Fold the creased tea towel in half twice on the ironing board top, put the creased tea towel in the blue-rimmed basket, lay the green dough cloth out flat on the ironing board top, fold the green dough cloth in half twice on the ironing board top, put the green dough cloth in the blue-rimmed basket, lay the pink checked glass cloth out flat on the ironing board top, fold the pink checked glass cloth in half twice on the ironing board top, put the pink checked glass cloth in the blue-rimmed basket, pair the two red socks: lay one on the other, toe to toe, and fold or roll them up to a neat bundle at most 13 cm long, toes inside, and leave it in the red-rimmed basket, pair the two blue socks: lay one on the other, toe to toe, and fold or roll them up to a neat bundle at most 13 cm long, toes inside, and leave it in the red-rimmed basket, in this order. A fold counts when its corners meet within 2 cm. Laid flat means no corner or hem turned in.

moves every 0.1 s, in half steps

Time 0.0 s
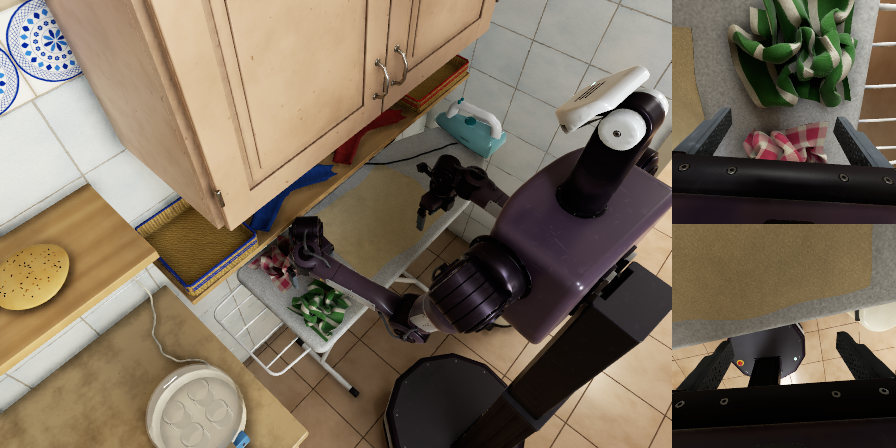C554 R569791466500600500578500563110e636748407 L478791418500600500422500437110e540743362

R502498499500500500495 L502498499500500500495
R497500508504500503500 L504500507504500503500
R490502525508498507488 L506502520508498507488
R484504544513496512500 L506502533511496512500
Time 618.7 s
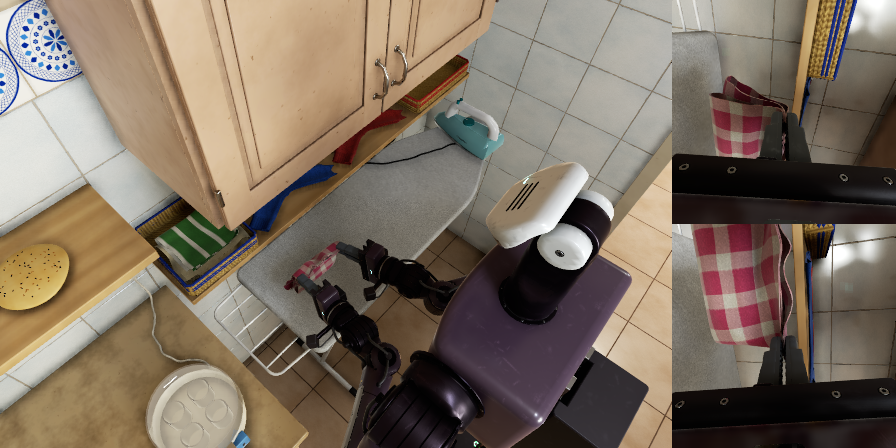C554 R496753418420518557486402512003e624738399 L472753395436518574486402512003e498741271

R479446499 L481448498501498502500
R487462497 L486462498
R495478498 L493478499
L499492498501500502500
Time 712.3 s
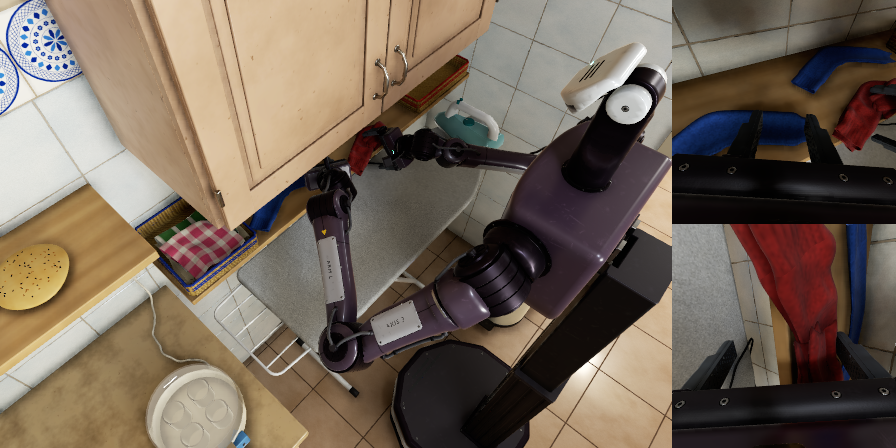C554 R523758507442562553455421542105e644737467 L483728466474550583596500530044e502717335

R508498494
R508498494
hold
hold
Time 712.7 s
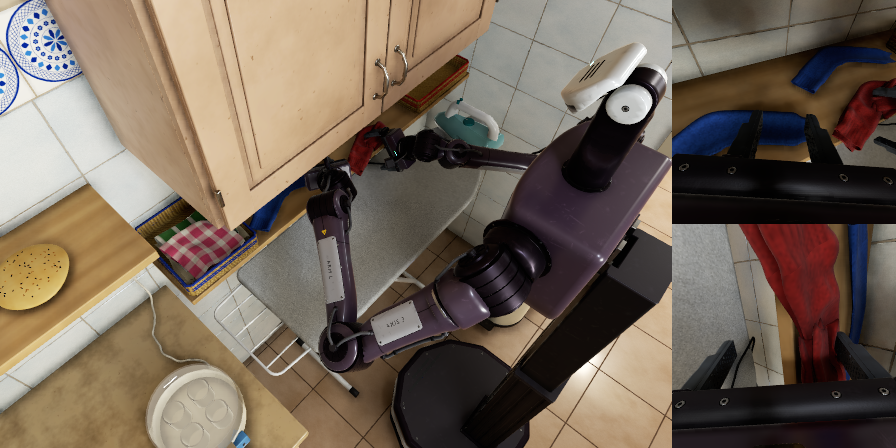C554 R524758506442562553455421542105e645737468 L483728466474550583596500530044e502717335

R502500499
hold
hold
R497494504
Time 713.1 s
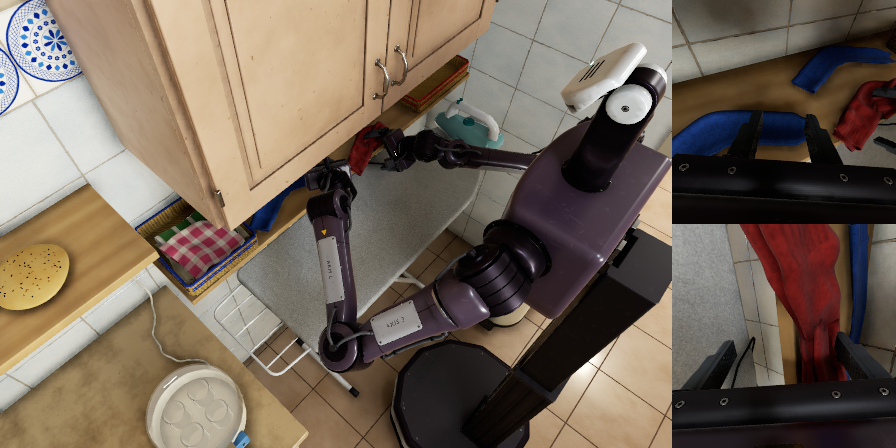C554 R524758506442562553455421542105e645737468 L483728467474550583596500530044e502717335

R493492508
R491488509
R492484506
R495482503
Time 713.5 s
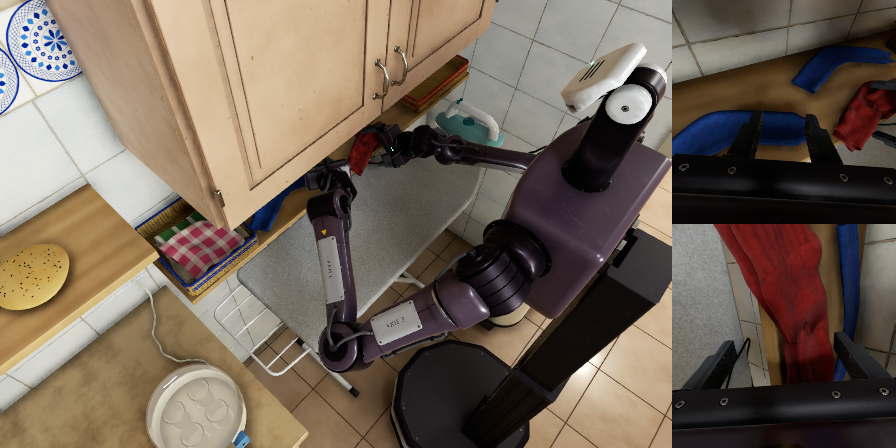C554 R522755508442562553455421542105e643737467 L483728467474550583596500530044e502717335

R500482500
R506480495
R510480488
R513488486
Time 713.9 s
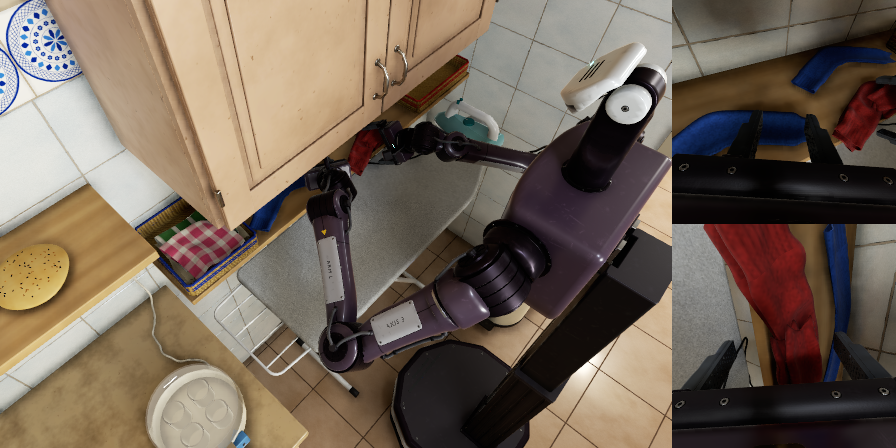C554 R523751506442562553455421542105e642737467 L483728466474550583596500530044e502717335

R513498486
R512504485
R512508485
R511510490
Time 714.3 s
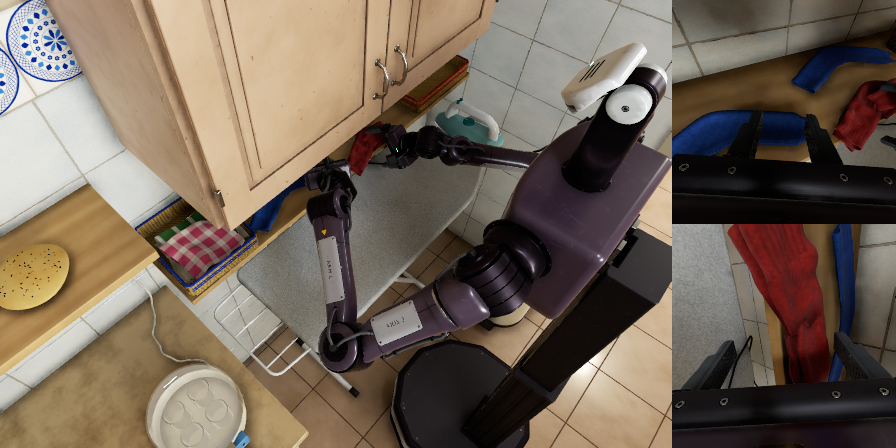C554 R525753504442562553455421542105e645737468 L483728466474550583596500530044e502717335

R508514494
R504518495
R503518496
R501516497
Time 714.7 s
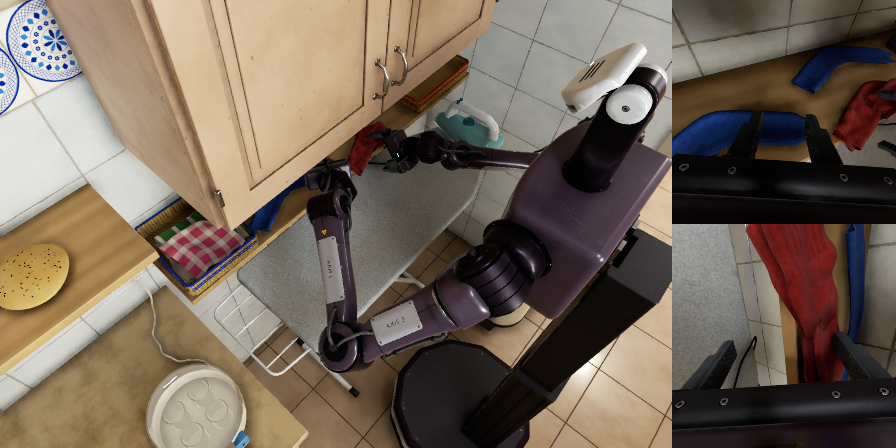C554 R525757503442562553455421542105e647736469 L483728466474550583596500530044e502717335

R501514497
R504508498
hold
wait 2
R503498496
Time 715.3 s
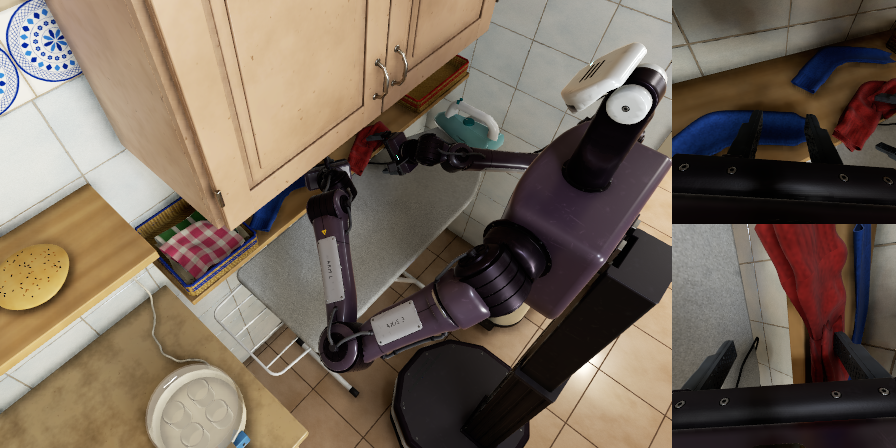C554 R526758503442562553455421542105e647736469 L483728466474550583596500530044e502717335

R504498495
R508500494
R508500494
R508498494
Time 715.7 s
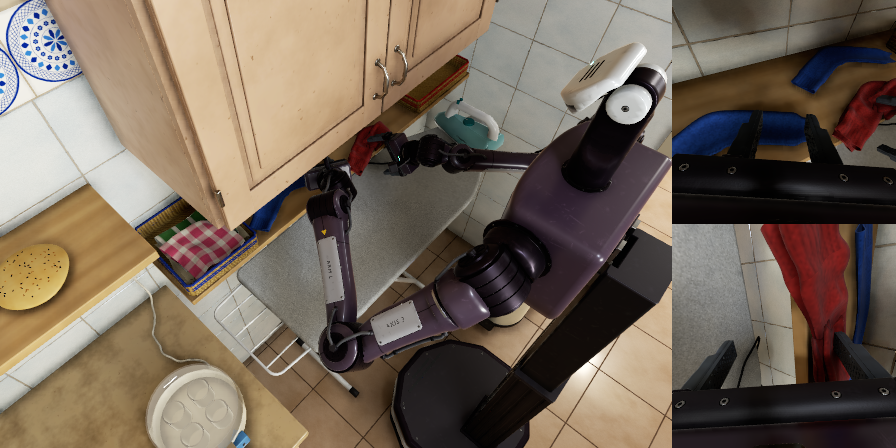C554 R526759502442562553455421542105e648736469 L483728466474550583596500530044e502717335

R508498494
R506498495
R506498495
R506500495
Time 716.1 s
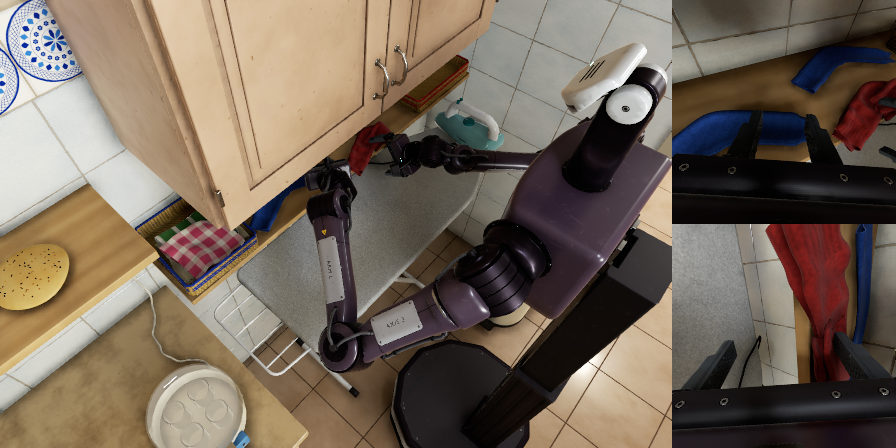C554 R527758501442562553455421542105e649736469 L483728466474550583596500530044e502717335

R506500495
R505498497e498506492
hold
hold
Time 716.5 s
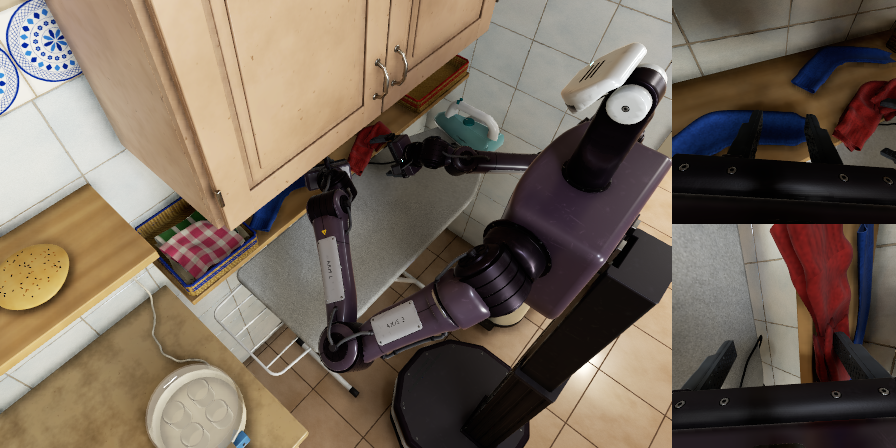C554 R528759500442562553455421542105e650736469 L483728466474550583596500530044e502717335

R502500499
R500502500
R498502501
R499500503
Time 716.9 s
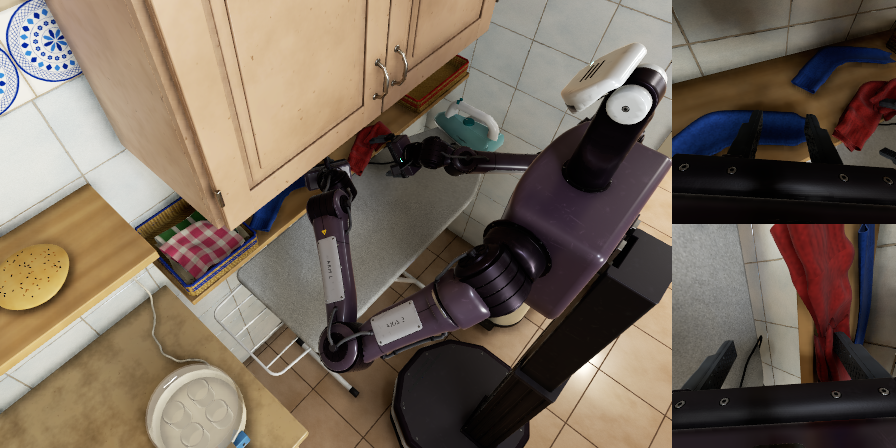C554 R528759501442562553455421542105e649736469 L483728466474550583596500530044e502717335

R499498503
R497498504
R497498504
R496498502
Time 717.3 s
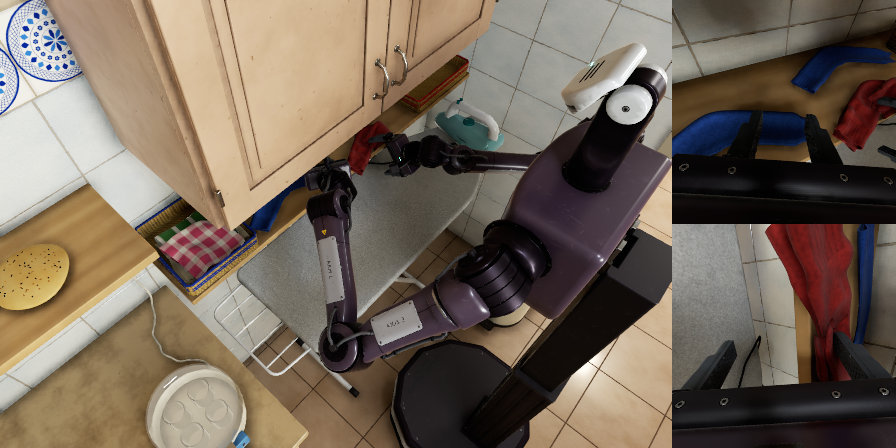C554 R527759502442562553455421542105e649736468 L483728466474550583596500530044e502717335

R495500503
R496500505
R496498505
R494498505
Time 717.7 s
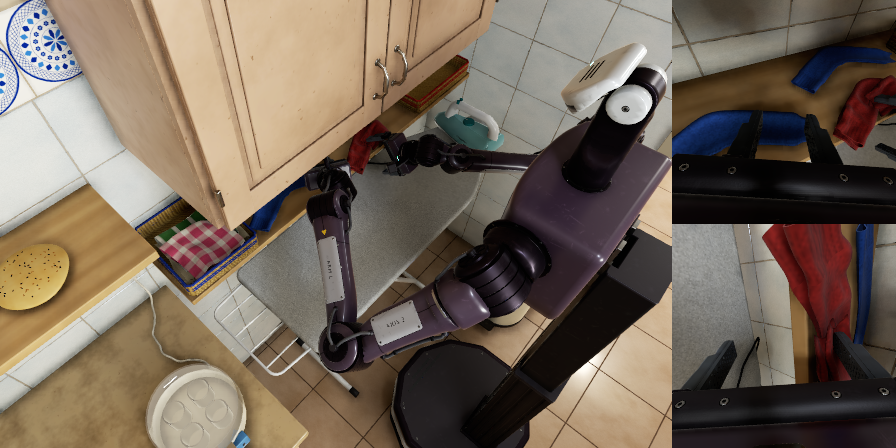C554 R525759503442562553455421542105e647737468 L483728466474550583596500530044e502717335

R495498507
R497498504
hold
R502500499
hold
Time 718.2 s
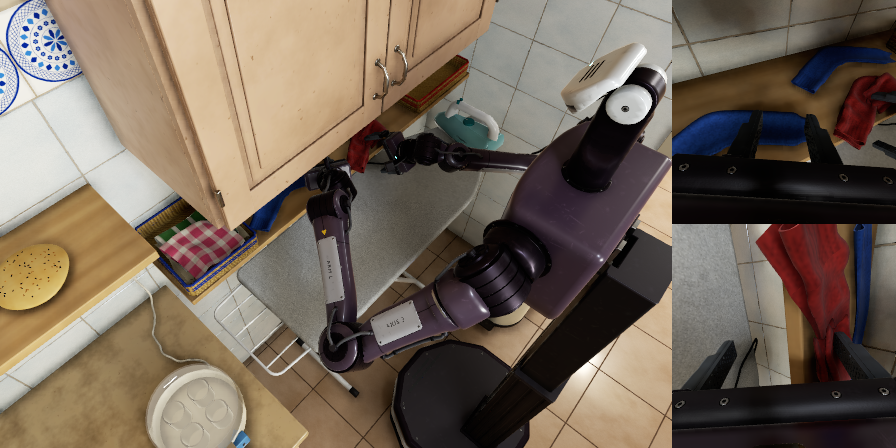C554 R524759504442562553455421542105e646737468 L483728466474550583596500530044e502717335

hold
R502498499
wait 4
R505498497
R510498497
R514500497
